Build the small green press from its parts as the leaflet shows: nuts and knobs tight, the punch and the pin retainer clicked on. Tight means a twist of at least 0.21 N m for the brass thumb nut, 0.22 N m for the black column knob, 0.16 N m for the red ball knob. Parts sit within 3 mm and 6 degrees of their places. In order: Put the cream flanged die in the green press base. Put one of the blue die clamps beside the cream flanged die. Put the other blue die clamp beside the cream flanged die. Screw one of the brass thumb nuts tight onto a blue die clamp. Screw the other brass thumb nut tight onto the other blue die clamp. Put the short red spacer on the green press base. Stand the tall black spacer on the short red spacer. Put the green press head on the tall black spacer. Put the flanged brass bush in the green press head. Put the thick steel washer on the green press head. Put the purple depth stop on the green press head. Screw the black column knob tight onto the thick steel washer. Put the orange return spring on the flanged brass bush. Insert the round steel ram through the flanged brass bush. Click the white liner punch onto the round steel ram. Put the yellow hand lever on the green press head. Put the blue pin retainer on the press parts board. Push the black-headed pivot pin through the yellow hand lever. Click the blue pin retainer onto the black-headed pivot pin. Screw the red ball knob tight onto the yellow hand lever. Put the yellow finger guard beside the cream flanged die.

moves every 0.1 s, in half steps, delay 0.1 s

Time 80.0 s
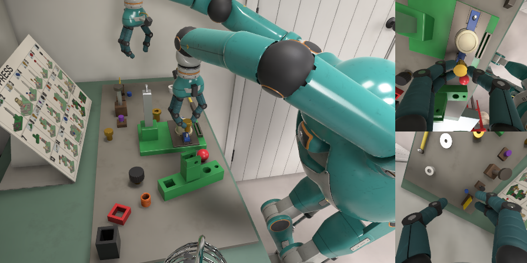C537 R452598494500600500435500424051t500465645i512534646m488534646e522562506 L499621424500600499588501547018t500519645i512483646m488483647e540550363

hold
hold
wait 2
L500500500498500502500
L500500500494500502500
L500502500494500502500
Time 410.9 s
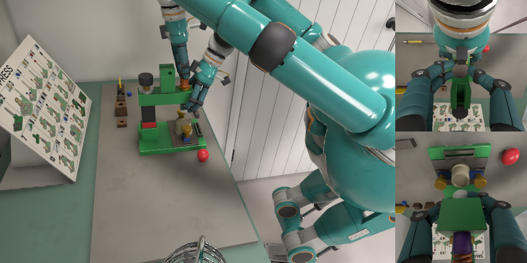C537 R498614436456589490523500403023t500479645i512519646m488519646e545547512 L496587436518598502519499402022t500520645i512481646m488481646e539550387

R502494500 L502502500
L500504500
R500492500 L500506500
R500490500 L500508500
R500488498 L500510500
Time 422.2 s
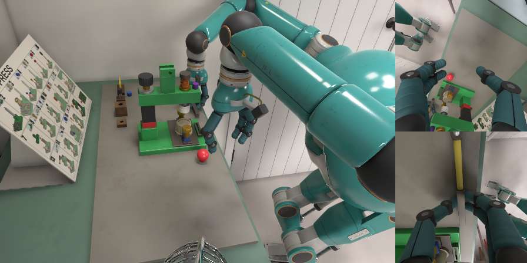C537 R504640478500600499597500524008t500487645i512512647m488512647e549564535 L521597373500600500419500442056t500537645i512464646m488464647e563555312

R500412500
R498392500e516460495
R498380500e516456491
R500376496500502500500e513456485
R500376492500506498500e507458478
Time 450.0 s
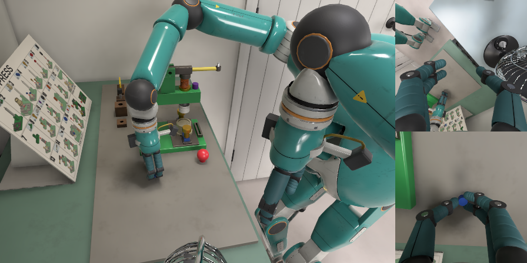C537 R476642391507600494545492411007t500488645i512513646m488511646e496554459 L534582322500600499447500415056t500537645i512464646m488464647e588557281

Rt500497500i500503500m500503500
Rt500496500i500504500m500504500
Rt500488500i500511500m500512500
Rt500481500i500514500m500516500
Rt500480501i500511501m500512501
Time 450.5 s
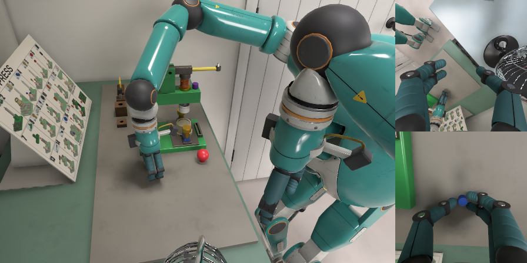C537 R476642391507600494545492411022t500481644i512521646m488519646e496554459 L534582322500600499447500415056t500537645i512464646m488464647e588557281

Rt500483501
Rt500488501
Rt500491501m500501500
Rt500494501
Rt500496502
R498502502t500498502
R500488502502500500500t500499502
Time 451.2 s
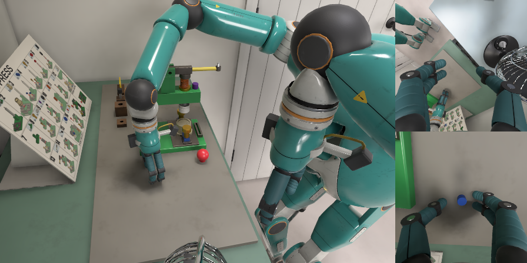C537 R476641391507600494545492411047t500464645i512529647m488529647e496554459 L534582322500600499447500415056t500537645i512464646m488464647e588557281

R500470502t500500501
R500436498502500502500t500504500
R498408498504500502500t500506499e514452499
R494392504506502502500e520440499
R487386513506508504500
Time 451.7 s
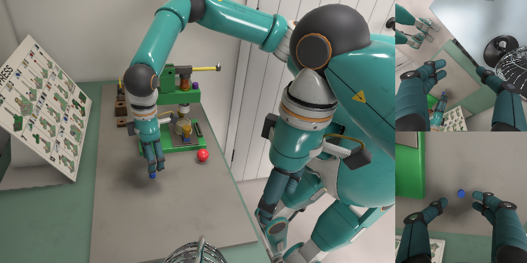C537 R476629391506600497545495411045t500466646i512529647m488529647e498548459 L534582322500600499447500415056t500537645i512464646m488464647e588557281

R466402536506520504500
R443426561506534502500t500501500
R428464580504544500500
R421490586502548502500e502502538
R419506593502550502500e502506536
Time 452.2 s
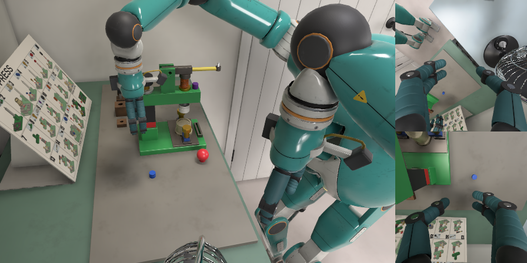C537 R465607403504600500524499403042t500470646i512529647m488529647e501539466 L534582322500600499447500415056t500537645i512464646m488464647e588557281

R419504593500550502500e498512530
R423508596500552502500e496518530
R431508600502554502500e500518532
R444510607502556502500e502512536
R454508613502558502500
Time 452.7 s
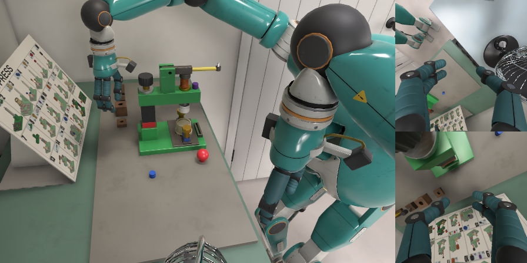C537 R444609428503600499476500403042t500470646i512529647m488529647e501543475 L534582322500600499447500415056t500537645i512464646m488464647e588557281

R468508614502560502500
R480510615502560502500
R488508617502560502500
R496508618502560502500e523500557
R500508612500558502500e523498551
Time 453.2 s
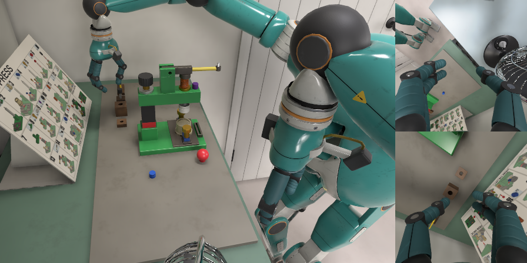C537 R436611459502600500428501430042t500470646i512529647m488529647e503546489 L534582322500600499447500415056t500537645i512464646m488464647e588557281

R502506602500552502500e519506547
R500514576502538500500e512518535
R500526544502522500500
R499528518502510500500
R498518506
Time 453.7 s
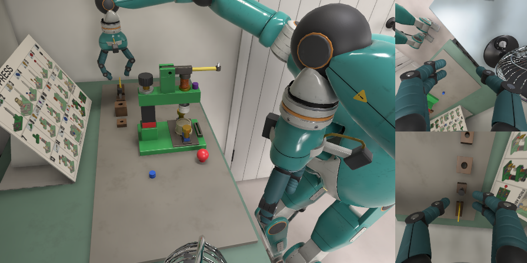C537 R436615482501600500407501464042t500470646i512529647m488529647e507548499 L534582322500600499447500415056t500537645i512464646m488464647e588557281

R500510500
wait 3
R500500500
hold
hold
R500514500498500502500t500502500i500499500m500498500
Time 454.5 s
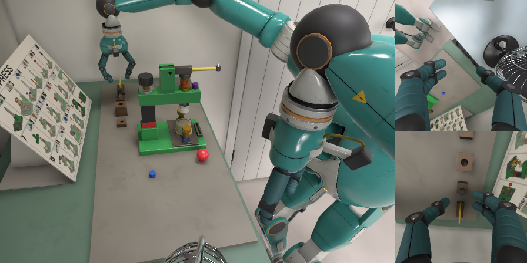C537 R436617483501600500406501465042t500470646i512529647m488529647e507549500 L534582322500600499447500415056t500537645i512464646m488464647e588557281

R500528502t500508498i500493498m500494499
R500538504498502502500t500503500i500496500m500497500
R500542502t500508499i500493499m500494499
R500540500t500516495i500487497m500487497
R498534498t500503499i500497499m500497499
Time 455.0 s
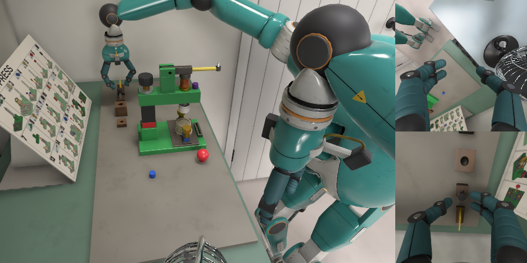C537 R436626483499600499406499466030t500477645i512523646m488524646e507552501 L534582322500600499447500415056t500537645i512464646m488464647e588557281

R500524500t500495502i500503501m500502501
R500514500
Rt500494502
hold
Rm500501500
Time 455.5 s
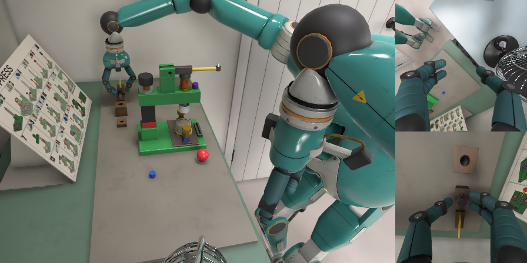C537 R436630483499600499406499466032t500475646i512523647m488523647e506554501 L534582322500600499447500415056t500537645i512464646m488464647e588557281

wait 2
Rt500501500i500499500m500499500
R500498502t500509497i500494498m500494498
R500498502500500498500t500504500i500497500m500497500
Rt500507498i500494499m500495499
Rt500515494i500488496m500488496
Rt500502500i500499500m500499500
Rt500498502i500500501m500501501
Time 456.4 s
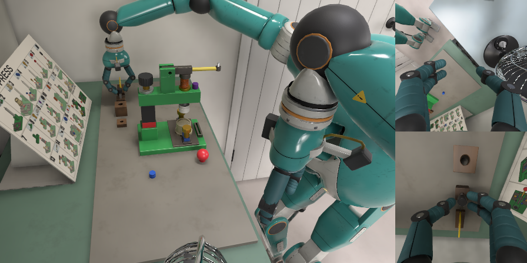C537 R436630483500600499406500466016t500484643i512516645m488517645e506554500 L534582322500600499447500415056t500537645i512464646m488464647e588557281

Rt500498502i500501501m500501501
Rt500512495i500490497m500490497
Rt500524487i500481492m500480492
Rt500498502i500502502m500502502
Rt500504499i500497499m500496499
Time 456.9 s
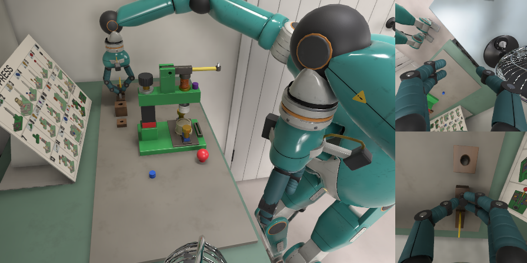C537 R436630483500600499406500466007t500489642i512512644m488514645e506554500 L534582322500600499447500415056t500537645i512464646m488464647e588557281

Rt500514494i500489496m500487495
Rt500524486i500481491m500480490
R500496500
R500480500t500523487i500482492m500479491
R504462498498500500500
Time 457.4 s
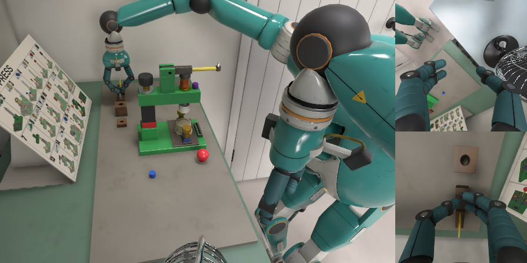C537 R436630483500600499406500466005t500490643i512510644m488514645e506554500 L534582322500600499447500415056t500537645i512464646m488464647e588557281

R520448493482502495500
R537444486463502490500t500522488i500483492m500478490e528486537
R549448483449504487500e535492546
R555452481443504483500
R559456479441504481500
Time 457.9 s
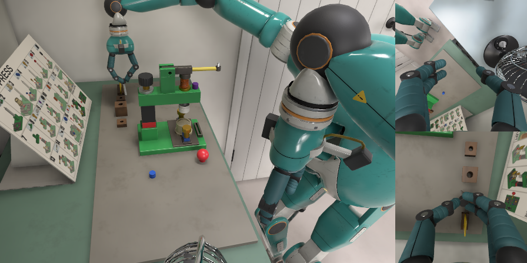C537 R443617480506597476405498468005t500490643i512510645m488514645e512551508 L534582322500600499447500415056t500537645i512464646m488464647e588557281

R559456479441504483500
R559456479441504483500
R555460479443504483500
R537474484459502488500
R520488491478500493500
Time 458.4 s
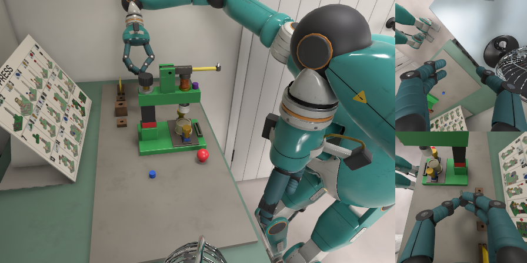C537 R458605473517570430404497473005t500490643i512510645m488514645e522554520 L534582322500600499447500415056t500537645i512464646m488464647e588557281

R510494495488500497500
R508496496492500496500e505516510
R508496494492500496500e507522512
R508496498492502496500e509526516
R508492498490502499500e509520514
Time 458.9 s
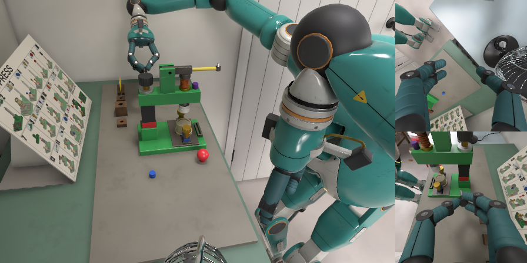C537 R462602471520559422404497474005t500490643i512510645m488514645e524557523 L534582322500600499447500415056t500537645i512464646m488464647e588557281

R510494495490500499500e507526514
R510494493490500497500e507526512
R510494497492500496500e511530513
R508494498492500496500e507526510
R508494498490500499500e509522510
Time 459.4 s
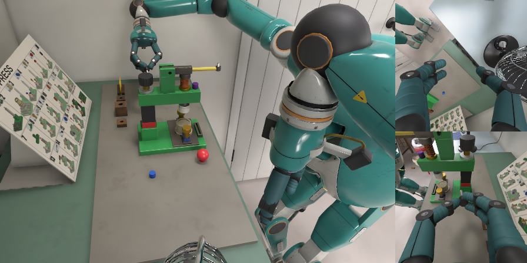C537 R464600470521552417403497474005t500490643i512510645m488514645e526564526 L534582322500600499447500415056t500537645i512464646m488464647e588557281

R508490498490502499500e511520511
R514490495486502497500e511526513
R520486491480500495500e519540517
R524484491476502493500e519550521
R524482491476502493500e523552519
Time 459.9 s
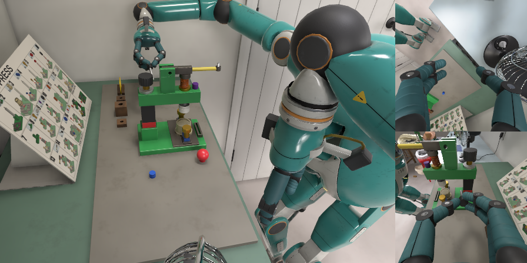C537 R468597469521541411403497475005t500490643i512510645m488514645e529571530 L534582322500600499447500415056t500537645i512464646m488464647e588557281

R527482488473502491500e521554517
R535474484463502490500e529582516
R545468480455502488500e541608514
R541472474461502490500e534598504
R528482468476502493500t500521489m500477489e522574495
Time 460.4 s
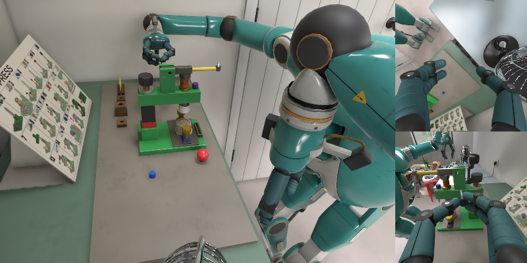C537 R476591465522511403402499478005t500490643i512510645m488514645e537590535 L534582322500600499447500415056t500537645i512464646m488464647e588557281

R514490471488500497500e510548491
R507496480e500528492
R501500490e496512494
hold
hold
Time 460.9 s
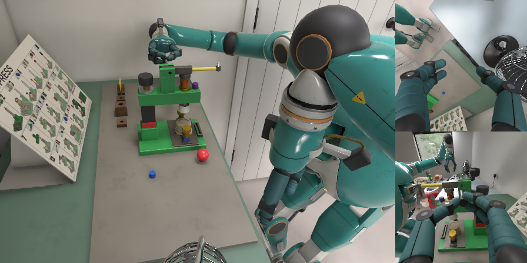C537 R481588459521499402402500479005t500490643i512510645m488513645e540602533 L534582322500600499447500415056t500537645i512464646m488464647e588557281

R500502500
hold
hold
R500498500500502500500
R500494498502506500500
R500490498502510500500e512506505
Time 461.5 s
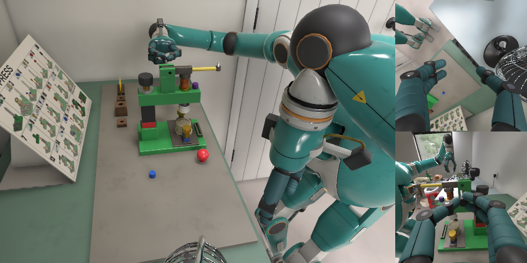C537 R481588459521499402402500479005t500490643i512510645m488513645e540602533 L534582322500600499447500415056t500537645i512464646m488464647e588557281

R500488498500508500500e512512501
R500494496e506514498
R502498494500502500500e498514494
R502502492e498520492
R501498490e498516492
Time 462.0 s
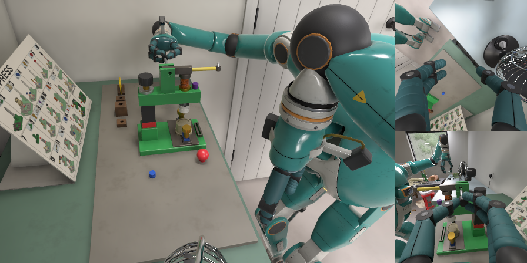C537 R481586458516500401401500484005t500490643i512510645m488513645e542605533 L534582322500600499447500415056t500537645i512464646m488464647e588557281

R501500490e498516492
R501500490e498516492
R501500490e497518490
R502498492e495516490
R502500492e497516490
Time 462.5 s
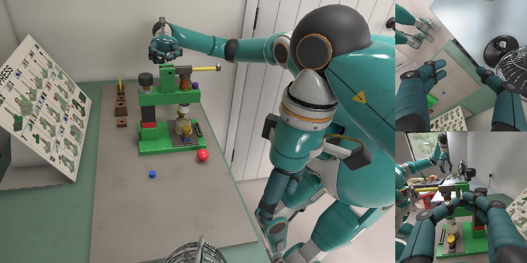C537 R481586456515500401401500485005t500490643i512510645m488513645e541609531 L534582322500600499447500415056t500537645i512464646m488464647e588557281

R502502492e497516490
R502500492e495516490
R502500494e495516490
R502500496e497516490
R502498496e497512490
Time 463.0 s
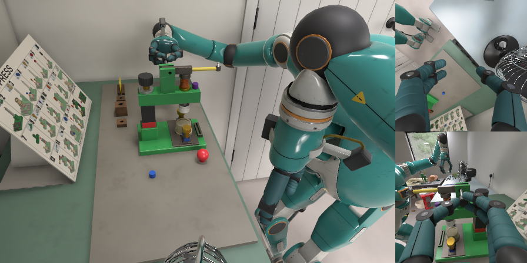C537 R482586454515500401401500485005t500490643i512510645m488513645e540613528 L534582322500600499447500415056t500537645i512464646m488464647e588558281

R502500494
R502500492
R500500500
hold
hold
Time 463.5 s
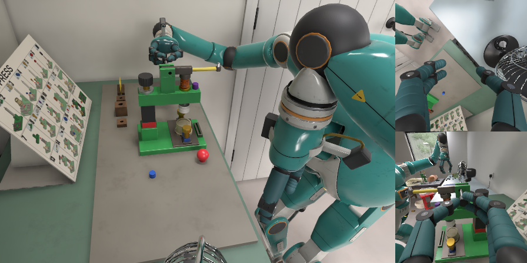C537 R482586454515500401401500485005t500490643i512510645m488513645e540615527 L534582322500600499447499415056t500537645i512464646m488464647e588557281

hold
Ri500484493m500477488
hold
hold
R499502512e498510494
R495502524e495518486
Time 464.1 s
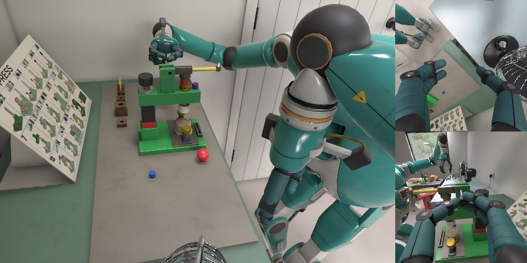C537 R482586454516500401401500484005t500490643i512510645m488513645e540615527 L534582322500600499447500415056t500537645i512464646m488464647e588557281

R494506528
R493508526
R495508520500498498500
R499504512
R500502506
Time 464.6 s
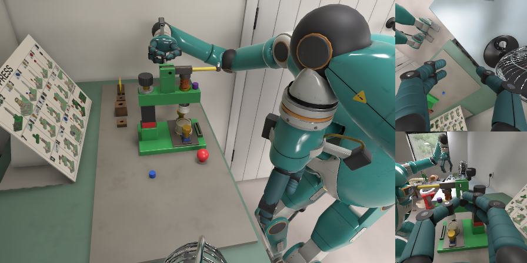C537 R480588460516500401401501484005t500490643i512510645m488513645e539617526 L534582322500600499447500415056t500537645i512464646m488464647e588557281

hold
R500500500
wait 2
R500498500
R500492500498500500500
R500488498
R500490496498500500500
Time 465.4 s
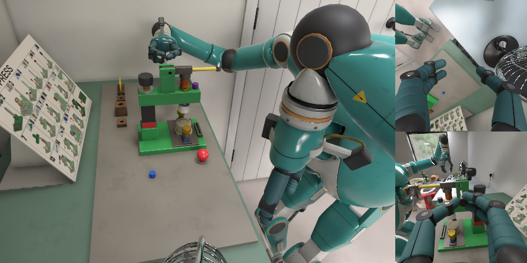C537 R480587460516499401401501484005t500490643i512510645m488513645e539617526 L534582322500600499447500415056t500537645i512464646m488464647e588557281

R502496494
R502500494
R502502492
R501500490
R501500490
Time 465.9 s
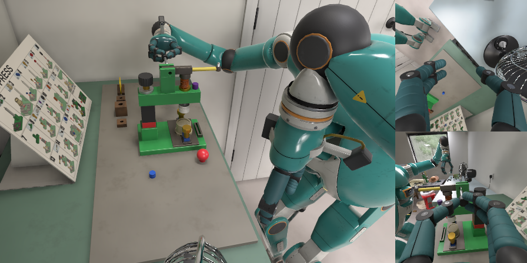C537 R481586459516498401401501484005t500490643i512510645m488513645e539617525 L534582322500600499447500415056t500537645i512464646m488464647e588557281

R501500490
R503500490
R503500490
R502500492
R502500492
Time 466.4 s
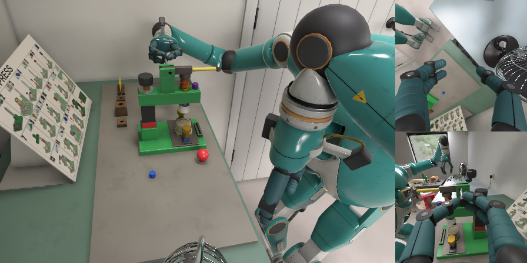C537 R481586456516498401401501484005t500490643i512510645m488513645e539618525 L534582322500600499447500415056t500537645i512464646m488464647e588557281

R501500490
R501500490
R502500492
R502500496
R502500496
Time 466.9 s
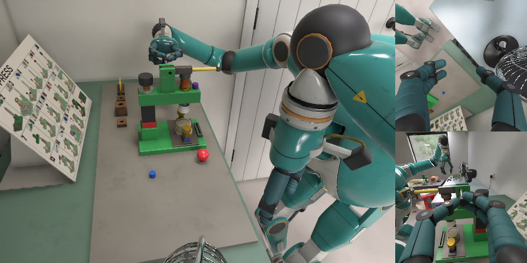C537 R482586454516498401401501484005t500490643i512510645m488513645e539618524 L534582322500600499447500415056t500537645i512464646m488464647e588557281

R500500496
R500500496
R502498494
R502500492
R502500492
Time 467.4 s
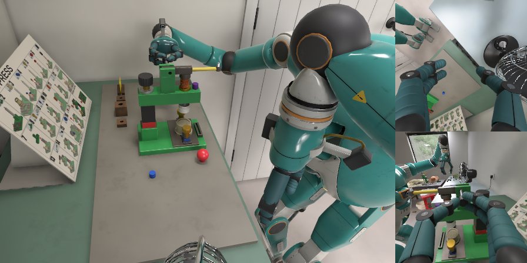C537 R482586453516498401401501484005t500490643i512510645m488513645e539619524 L534582322500600499447500415056t500537645i512464646m488464647e588557281

R502500492
R502500492t500520490i500485493
hold
R500500496
R500500494
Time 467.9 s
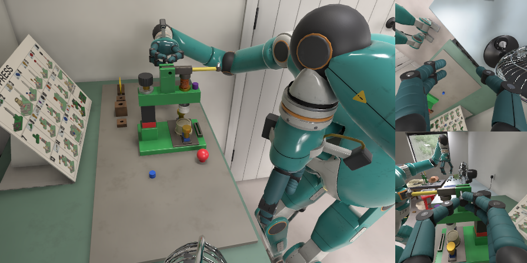C537 R482586451516498401401501484005t500490643i512510645m488513645e539619524 L534582322500600499447500415056t500537645i512464646m488464647e588557281

R502500494
R502500494
R502502492500502502500
R501500490
R502500492500500500500
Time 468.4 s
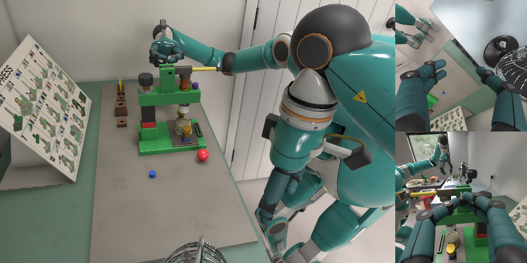C537 R483586449516498401401500484005t500490643i512510645m488513645e539619524 L534582322500600499447500415056t500537645i512464646m488464647e588557281

R500500492
R500500492
R500500492
R500500494
R500500494
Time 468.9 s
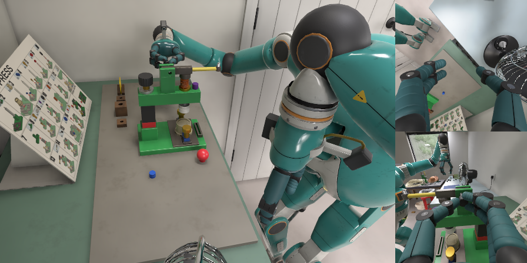C537 R483586447516498401401500484005t500490643i512510645m488513645e538620523 L534582322500600499447499415056t500537645i512464646m488464647e588557281

R502502494
R502502492
R501502490
R501500490
R499500490
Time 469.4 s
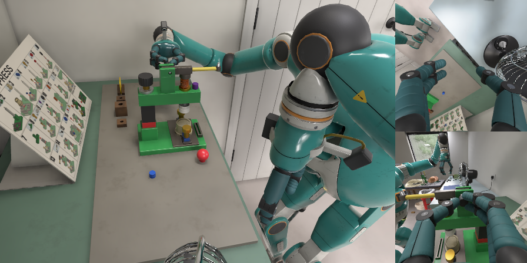C537 R484586445516498401401500484005t500490643i512510645m488513645e538620523 L534582322500600499447499415056t500537645i512464646m488464647e588557281

R499502488t500520490i500486494
R500500500
R498500504
hold
hold
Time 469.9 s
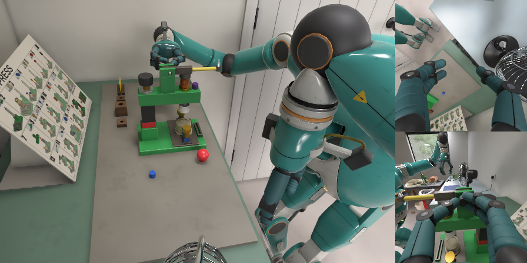C537 R484586444516498401401500484005t500489644i512510645m488513645e538620522 L534582322500600499447500415056t500537645i512464646m488464647e588557281

hold
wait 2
R498502498
R500504492t500519490i500487494m500478488
R499504490
R500504492
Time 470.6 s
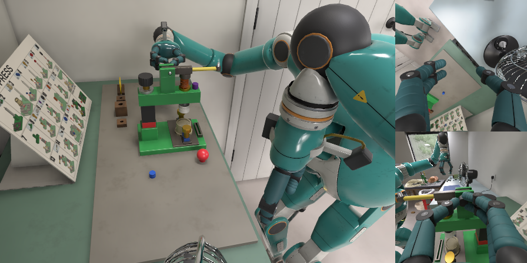C537 R484586444516498401401500484005t500489644i512510645m488513645e538621522 L534582322500600499447499415056t500537645i512464646m488464647e588557281

R500504494m500479489
R500504494
hold
hold
L498502500500498500500t500499500i500501500m500501500
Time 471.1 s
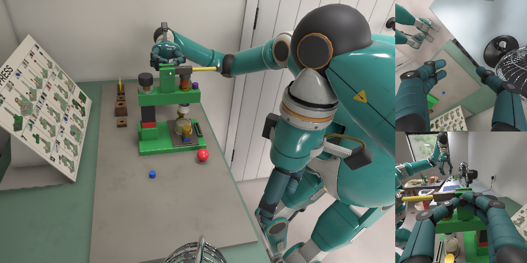C537 R484586443516498401401500484005t500489644i512510645m488513645e538621522 L534582322500600499447499415056t500537645i512464646m488464647e588557281

L491506511500490500500t500495500i500505500m500505500e494492502
Re502498500 L481514521500482500500e490482509
Re502498502 L468522538500468500500t500495500i500505500m500505500e481476515
R498504498 L459530550502454500500i500502500e469474524
L453534559502446500500t500489498i500508499m500509498e458476530
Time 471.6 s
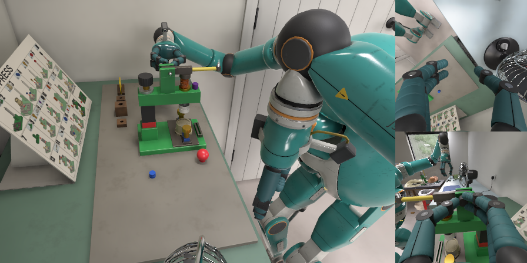C537 R484586443516498401401500484005t500489644i512510645m488513645e538620522 L531585326500600499460499408047t500533646i512468646m488468647e585554283

L449538561500444500500t500497499i500502500m500503499e450490533
L447536563500444500500t500490498i500508499m500508499
L447540563500442500500t500504501i500498501m500497501
L447538563500442502500m500497501
L447538565502442502500
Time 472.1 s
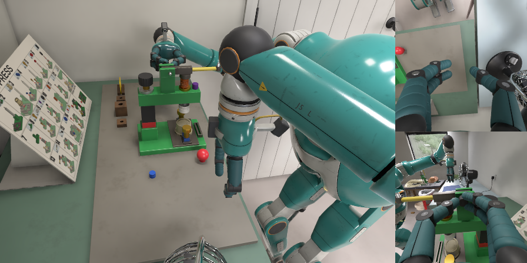C537 R484586443516498401401500484005t500489644i512510645m488513645e538621522 L517595342501600499510499401032t500524644i512475646m488475646e571552293

L449538565502442500500
L449538563500442500500e451506553
L447540563500442500500
L447538563500442500500
L447538563500442500500
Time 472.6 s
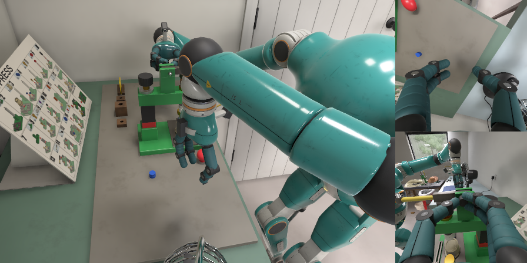C537 R484586443516498401401500484005t500489644i512510645m488513645e538621522 L503605360501600499560499420041t500530645i512471647m488471647e556555307

L449538563500442502500
L447540563500442502500
L447540563500442502500
L447538565502442500500
L449538563500442500500
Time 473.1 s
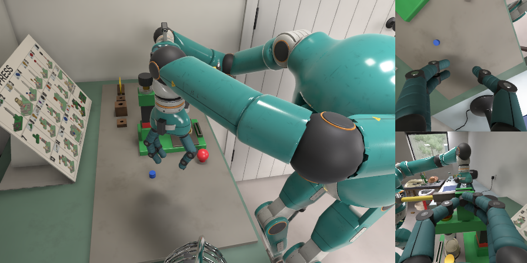C537 R484586443516498401401500484005t500489644i512510645m488513645e538621522 L489615377501600499593499462041t500530645i512471647m488471647e544560326

L451536559500446502500
L457534552500454502500
L470536536500468502500
L483538519500482502500
L492530504
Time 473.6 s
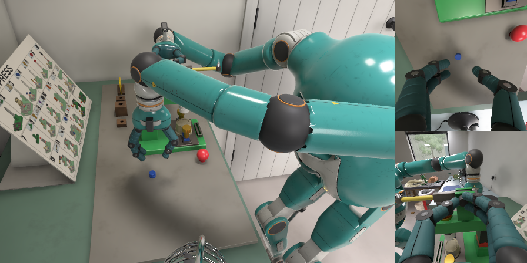C537 R484586443516498401401500484005t500489644i512510645m488513645e538621522 L478625391501600499600499506041t500530645i512471647m488471647e539567347

L498518500
L500508500
hold
hold
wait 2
L498514498t500499500i500501500m500501500
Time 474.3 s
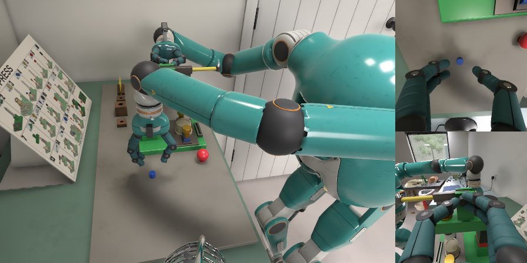C537 R484586443516498401401500484005t500489644i512510645m488513645e538621522 L477629392500600500600500509041t500530645i512471647m488471647e539569348

L498528498498498498500t500491498i500507498m500507498
L500540498t500497500i500504500m500503500
L500542498t500493499i500506499m500506499
L500540498t500484495i500513497m500513497
L498532500t500497500i500503500m500502500
